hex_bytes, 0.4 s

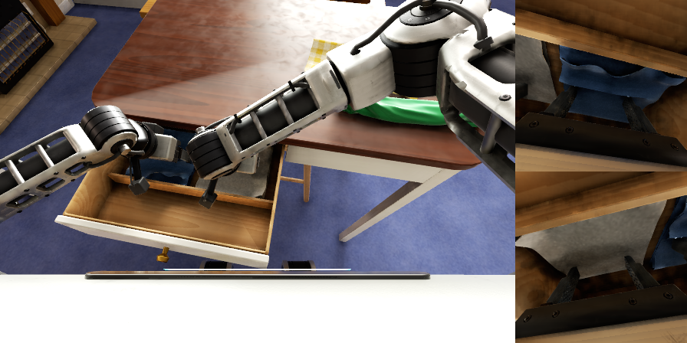R -48 476 286, 9 87 48, -98 0 17, 80. L -215 486 306, 7 92 37, -98 0 17, 80. Base. Head 0 62. Camera 1186, 0 88 47, 100 0 0

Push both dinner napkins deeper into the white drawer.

8A08057CC7FB9547FE4569138017B08099747FE45A800800800800800
